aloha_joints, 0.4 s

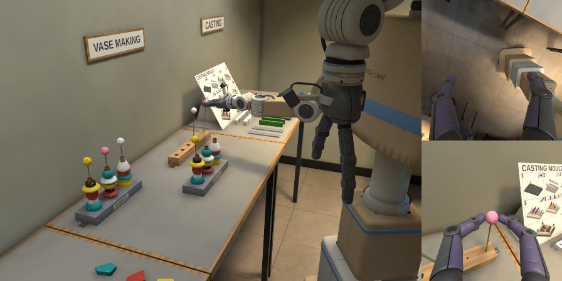R joints 19 15 30 68 14 -15 93, 505 -702 180, 66 -72 -21, -74 -68 0, 21, tips 0 -19 146, 0 18 146. L joints -16 146 18 119 -51 41 -118, 324 367 371, 0 0 -100, 0 -100 0, 126, tips 0 75 146, 0 -74 147. Torso joints 612. Base. Camera 533 889 640, -3 -93 -38, -100 3 -1
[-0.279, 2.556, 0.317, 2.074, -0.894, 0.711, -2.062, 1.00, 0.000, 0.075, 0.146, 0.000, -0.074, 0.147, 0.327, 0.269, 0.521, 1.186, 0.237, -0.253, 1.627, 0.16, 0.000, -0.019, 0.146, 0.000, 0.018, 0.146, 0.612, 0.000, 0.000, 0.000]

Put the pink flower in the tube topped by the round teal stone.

[-0.279, 2.556, 0.317, 2.074, -0.894, 0.711, -2.062, 1.00, 0.000, 0.075, 0.146, 0.000, -0.074, 0.147, 0.406, 0.293, 0.464, 1.200, 0.302, -0.416, 1.510, 0.04, 0.000, -0.015, 0.145, 0.000, 0.013, 0.144, 0.612, 0.000, 0.000, 0.000]
